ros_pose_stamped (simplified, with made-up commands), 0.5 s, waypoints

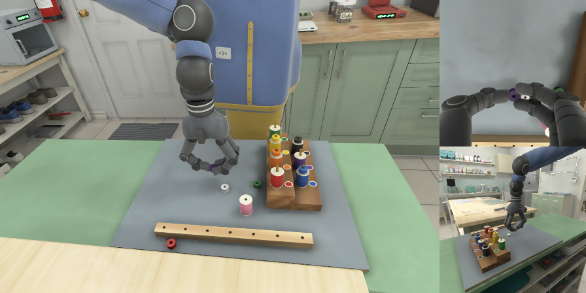R 632 59 59, 0 3 -100, -17 98 3, 7, tips 0 -17 157, 15 13 160, -15 13 160. Camera 1080 271 509, -73 -30 -61, -32 94 -9
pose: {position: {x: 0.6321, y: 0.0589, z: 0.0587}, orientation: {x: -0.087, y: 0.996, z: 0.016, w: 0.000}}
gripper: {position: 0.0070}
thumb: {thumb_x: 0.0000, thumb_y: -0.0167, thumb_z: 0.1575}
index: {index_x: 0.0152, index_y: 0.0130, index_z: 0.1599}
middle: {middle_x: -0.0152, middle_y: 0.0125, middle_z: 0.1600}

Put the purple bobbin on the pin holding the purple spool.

pose: {position: {x: 0.5727, y: 0.2190, z: 0.1380}, orientation: {x: -0.086, y: 0.996, z: 0.034, w: -0.002}}
gripper: {position: 0.0000}
thumb: {thumb_x: 0.0000, thumb_y: -0.0117, thumb_z: 0.1545}
index: {index_x: 0.0152, index_y: 0.0069, index_z: 0.1568}
middle: {middle_x: -0.0152, middle_y: 0.0065, middle_z: 0.1569}
